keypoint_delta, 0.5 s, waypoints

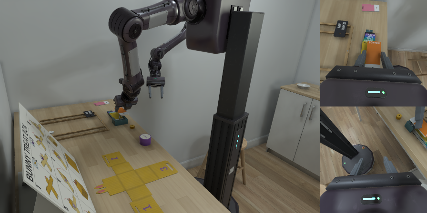R 1 474 1328, 8 75 -66, -99 -1 -13, 59. L -182 495 1159, -33 74 58, 87 0 50, 44. Base. Camera 1379, 2 38 93, 100 -5 0

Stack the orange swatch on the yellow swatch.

R500500500 L479501489490501495511501507 B500500500
